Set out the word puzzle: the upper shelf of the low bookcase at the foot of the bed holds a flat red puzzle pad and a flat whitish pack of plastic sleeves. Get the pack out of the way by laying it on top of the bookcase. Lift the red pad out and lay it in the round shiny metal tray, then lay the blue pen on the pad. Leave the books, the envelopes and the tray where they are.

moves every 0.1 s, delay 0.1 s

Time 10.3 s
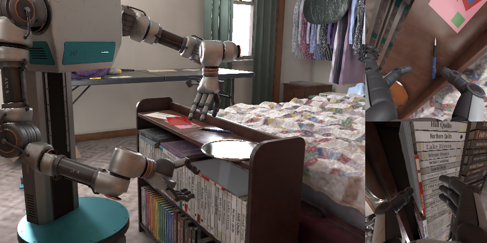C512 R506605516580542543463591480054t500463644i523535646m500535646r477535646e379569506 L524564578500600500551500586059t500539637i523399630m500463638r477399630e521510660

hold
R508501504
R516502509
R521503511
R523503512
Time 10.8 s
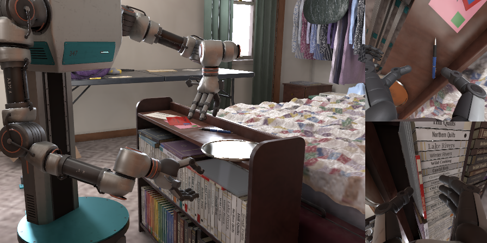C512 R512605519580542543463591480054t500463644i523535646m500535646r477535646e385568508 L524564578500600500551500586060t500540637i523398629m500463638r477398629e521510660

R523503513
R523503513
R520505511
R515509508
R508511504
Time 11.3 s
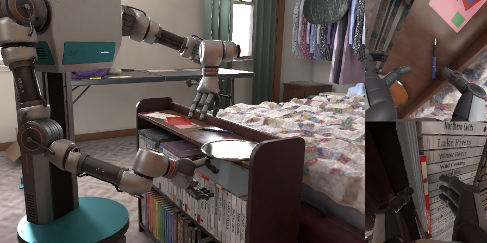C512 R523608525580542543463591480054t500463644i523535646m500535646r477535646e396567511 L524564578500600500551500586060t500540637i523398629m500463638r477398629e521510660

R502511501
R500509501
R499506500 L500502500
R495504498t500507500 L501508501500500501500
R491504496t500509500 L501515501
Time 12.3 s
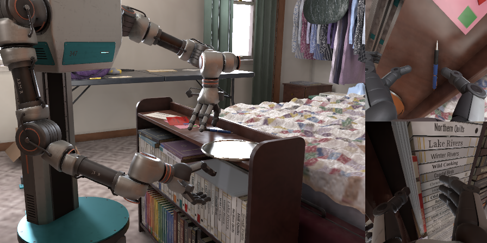C512 R518610522580542543464591480060t500458646i523535646m500535646r477535646e392568511 L524576578499600500551500586060t500540637i523398629m500463638r477398629e519514661

R493497496502500497500t500509499i500495500m500495500r500495500 L500509500t500498498m500502497
R496495497503500495500t500514498i500493499m500493499r500493499 L501505500t500497499i500501501m500503500r500501501
R498495499504500493500t500511498 L501502499t500494498i500504504m500508499r500504504
R499496500504500491500t500509498i500496499m500496499r500496499 L502502499t500497495i500499500m500503495r500499500
R500497500505500490500t500504499i500499500m500499500r500499500 L502503499t500497498i500500499m500501499r500500499
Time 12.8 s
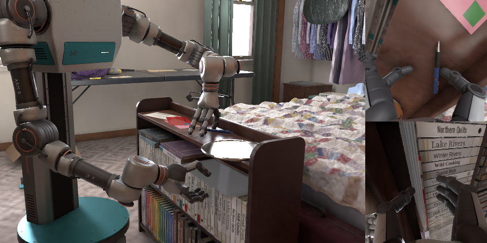C512 R516607521584530545474595485042t500469644i523529646m500529646r477529646e390569516 L525578578499600500551500586049t500535634i523399631m500468636r477399631e518516661

R502497501505501490500t500503499i500499500m500499500r500499500 L501504499t500497500i500501501m500505498r500501501
R503497501505501490500t500508499i500492500m500492500r500492500 L501504499t500500498i500499499m500501496r500499499
R502497502506500490500t500510498i500491499m500491499r500491499 L502503499t500499496
R503497502506500490500t500501502i500498501m500498501r500498501 L502503499t500498497i500497497m500500497r500497497
R503498501505500489500t500500502i500498501m500498501r500498501 L501502499t500497498m500504499
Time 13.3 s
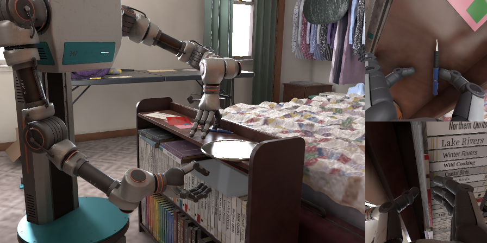C512 R517605522588511547490599495027t500477642i523522645m500522645r477522645e394569522 L525580577500600500551500586045t500533630i523400632m500470631r477400632e518516660

R502498501505500490500t500500502i500498501m500498501r500498501 Lt500495500m500505500
R502497501505500492500t500502501i500496500m500496500r500496500 Lt500492500m500505500
R502498501503501494500t500503501i500496500m500496500r500496500 L500501500m500505500
Rt500504500i500496500m500496500r500496500 Lm500505500
R500500500500500499500t500504500i500496500m500496500r500496500 L500501500m500504500
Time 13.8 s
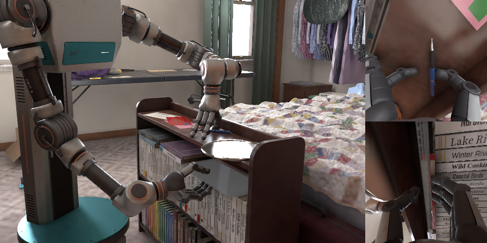C512 R518604522588493547506600503024t500477645i523519646m500519646r477519646e401567525 L526580577499600500551500586032t500526629i523401632m500476631r477401632e518516660

Rt500505500i500496500m500496500r500496500 Lt500498500m500503500
R500500500t500504500i500496500m500496500r500496500 Lt500497500
Rt500504500i500495500m500495500r500496500 Lt500500499m500503499
Rt500504500i500495500m500495500r500495500 Lt500496498i500499499m500509496r500499499
Rt500504500i500495500m500495500r500495500 Lt500493497i500503503m500513494r500503503
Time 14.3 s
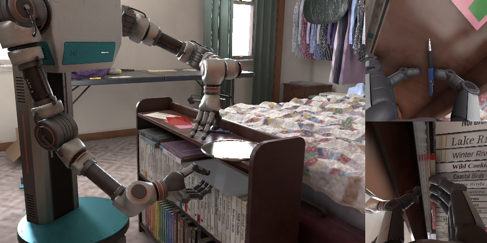C512 R518604522588493547506600503013t500483645i523514647m500514647r477514647e401567525 L526580577499600500551501586025t500523629i523401632m500481630r477401632e518516660

Rt500499500i500501500m500501500r500498500 L500501500t500499500i500497497m500498501r500497497
Rt500506498i500497499m500497499r500498499 Li500496496m500493503
Rt500512494i500494497m500494497r500495497 Lt500502502i500495495r500495495
Rt500516493i500491497m500491497r500493497 Li500497497r500497497
Ri500492497m500492497r500492497 Li500499499r500499499
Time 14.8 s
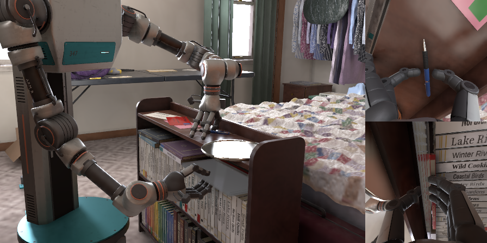C512 R518604522588493547506600503010t500485644i523512646m500512646r477512646e401567525 L526581577499600500551500586022t500521628i523397629m500481630r477397629e518516660

Ri500492497m500492497 Lt500501501
Lt500502501i500501501r500501501
L501500500
L505499500500498500500
L507498499
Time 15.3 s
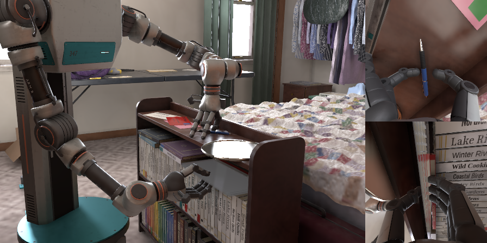C512 R518604522588493547506600503008t500485644i523512646m500512646r477512646e401567525 L527580577500600500550500586024t500522629i523397629m500480630r477397629e518516660

L505500499500499500500
L503502499t500499500
L501502500
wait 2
Lt500499500m500501500
Lt500495500m500505500
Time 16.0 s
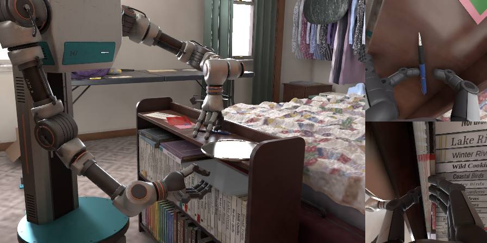C512 R518604522588493547506600503008t500485644i523512646m500512646r477512646e401567525 L528581577500600500550500587024t500521629i523398629m500480630r477398629e519516659

L500500500
Lm500505500
Lt500497500m500505500
Lt500497500m500505500
Lt500497500m500505500
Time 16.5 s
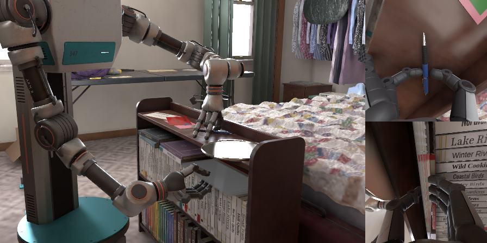C512 R518604522588493547506600503008t500485644i523512646m500512646r477512646e401567525 L528580577500600500550500587012t500517629i523398629m500487630r477398629e519516659

L500499500t500496500m500505500
Lt500496500m500505500
Lt500501500m500501500
Lt500499499i500502502m500503498r500502502
Lt500498498i500505505m500505497r500506505
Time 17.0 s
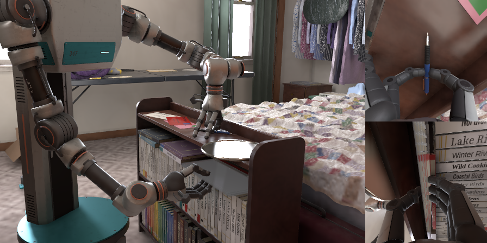C512 R518604522588493547506600503008t500485644i523512646m500512646r477512646e401567525 L528580577500600500550500587006t500514629i523398629m500491631r477398629e519516659

Li500506505m500504497r500506505
Lt500496498i500506505m500505497r500506505
Li500506505m500505498r500506505
L500501500i500506505r500506505
Li500506505r500506505
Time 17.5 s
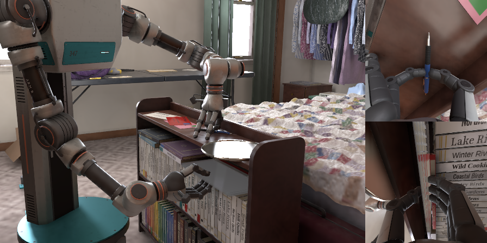C512 R518604522588493547506600503008t500485644i523512646m500512646r477512646e401567525 L528580577499600500550501587004t500514629i523404635m500492630r477404635e519516659

Lr500506505
R496497498501500499500 L500498501r500504503
R489492494502500497500 L500494501
R482491491502500496500 L500491500501500499500
R477493491502499497500 L500488500
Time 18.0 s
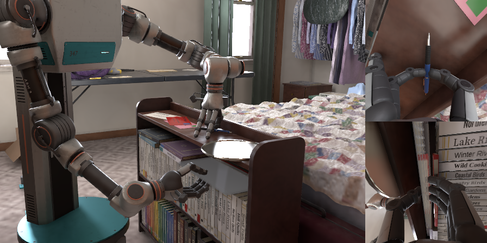C512 R514601520588490547509599505008t500485644i523512646m500512646r477512646e397568525 L528578577500600500550500587004t500514629i523408638m500492631r477408638e519515660

R469495488 L500485500500503498500
R459496485501500498500 L500482500501507496500
R452496483 L499477499501510495500
R450497482 L499473499501513494500
R450497483e463500501 L499475499501515493500
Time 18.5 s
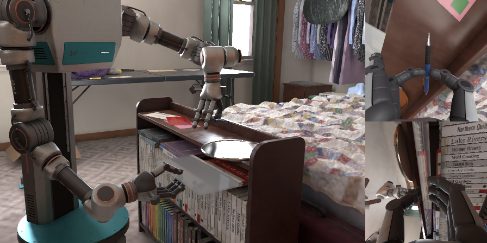C512 R494599513588488547511599506008t500485644i523512646m500512646r477512646e382570525 L528568577506600500559496580004t500514629i523409638m500492631r477408638e521511660

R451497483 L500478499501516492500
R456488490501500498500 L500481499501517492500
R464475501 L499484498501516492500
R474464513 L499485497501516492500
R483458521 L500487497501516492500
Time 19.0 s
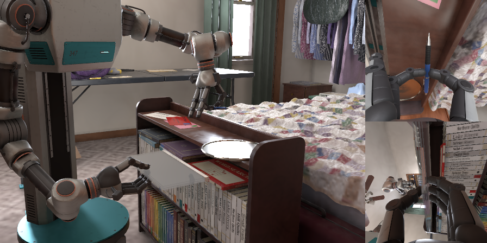C512 R471591508588487547512599506008t500485644i523512646m500512646r477512646e360569527 L528557576521598498580484559004t500514629i523409638m500492631r477408638e523505660

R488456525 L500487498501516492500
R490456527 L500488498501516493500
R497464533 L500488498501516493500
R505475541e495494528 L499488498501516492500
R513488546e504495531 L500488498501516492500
